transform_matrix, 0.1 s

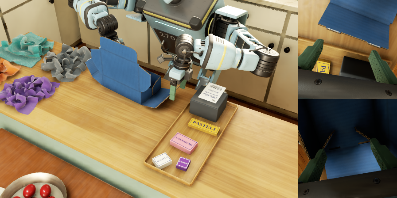R 476 -88 75, 1 13 -99, 100 1 1, 80. L 479 250 97, 9 -4 -100, -99 -11 -8, 84. Base. Camera 1413 816 987, -60 -46 -65, -60 80 -1
right matrix: -0.012 1.000 0.012 0.476 0.991 0.010 0.131 -0.088 0.131 0.013 -0.991 0.075; gripper: 0.080
left matrix: 0.107 -0.991 0.085 0.479 -0.993 -0.111 -0.040 0.250 0.049 -0.080 -0.996 0.097; gripper: 0.084
base: 0.000 0.000 0.000

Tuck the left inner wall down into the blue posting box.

right matrix: -0.004 1.000 0.021 0.477 0.993 0.002 0.116 -0.088 0.116 0.021 -0.993 0.056
left matrix: 0.110 -0.991 0.072 0.486 -0.993 -0.112 -0.038 0.243 0.046 -0.067 -0.997 0.046
